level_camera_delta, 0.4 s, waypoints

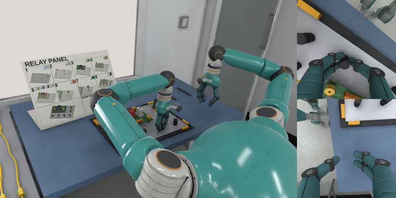R 317 505 998, 0 100 0, -58 0 81, 30, tips 0 -24 146, 12 23 147, -12 23 146. L 102 599 892, 0 100 1, -40 1 -92, 8, tips 0 12 145, 12 -12 146, -12 -13 146. Base. Camera 623, 4 46 89, 100 -8 0

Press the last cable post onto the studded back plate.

R500500500500500500499t500500500i500500500m500501501 L500498500500500500508t500505501i500496501m500495501 B500500500
